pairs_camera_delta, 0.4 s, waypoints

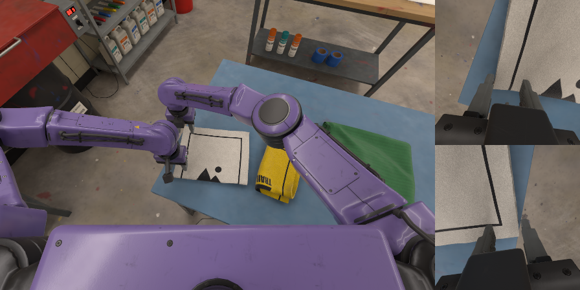R -127 -63 758, 3 46 89, -100 -6 6, 43. L -143 75 688, 3 46 89, 100 6 -6, 44. Base. Head 0 63. Camera 1533, 0 -45 -89

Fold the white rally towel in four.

R: position x=+0 y=+11 z=+24 rotation rx=+0.2 ry=-0.1 rz=+0.1 | L: position x=+1 y=+12 z=+24 rotation rx=+0.1 ry=+0.1 rz=+0.1
